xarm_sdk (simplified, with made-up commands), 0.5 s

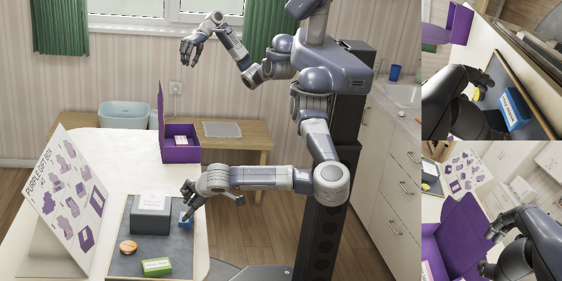R 421 -380 1177, 22 27 -94, 61 71 35, 34, tips 15 22 124, 23 71 125, 6 72 125, -10 40 65, -21 39 59. L 437 277 899, 49 -7 -87, 14 99 0, 76, tips 15 -3 125, 24 -95 126, 6 -94 126, -10 -40 65, -22 -39 59. Base. Camera 519 1554 1747, -10 -90 -43, -99 7 7
right.set_servo_cartesian([420.6, -379.8, 1176.5, 159.6, -0.5, 139.5])
right.set_gripper_position(298)
right.move_thumb(15.0, 22.4, 124.1)
right.move_index(23.2, 70.7, 125.4)
right.move_middle(6.1, 71.5, 124.8)
right.move_ring(-9.6, 39.8, 65.5)
right.move_little(-21.4, 38.9, 59.1)
left.set_servo_cartesian([436.8, 276.9, 898.6, -180.0, 29.7, 172.2])
left.set_gripper_position(672)
left.move_thumb(15.0, -3.5, 125.4)
left.move_index(23.5, -94.7, 126.2)
left.move_middle(6.4, -94.2, 125.5)
left.move_ring(-9.7, -40.4, 65.2)
left.move_little(-21.6, -39.3, 58.9)
base.move(0.0, 0.0, 0.0)

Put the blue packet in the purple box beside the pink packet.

right.set_servo_cartesian([420.4, -379.9, 1176.7, 159.7, -0.5, 139.5])
right.set_gripper_position(299)
right.move_thumb(14.9, 22.7, 124.1)
right.move_index(23.2, 70.2, 125.4)
right.move_ring(-9.6, 39.8, 65.6)
right.move_little(-21.2, 38.9, 58.3)
left.set_servo_cartesian([436.7, 277.4, 871.9, -180.1, 29.7, 172.1])
left.set_gripper_position(727)
left.move_thumb(15.1, 1.6, 124.6)
left.move_index(23.6, -95.2, 124.8)
left.move_middle(6.4, -95.7, 125.5)
left.move_ring(-9.7, -40.5, 66.0)
left.move_little(-21.6, -39.4, 59.8)
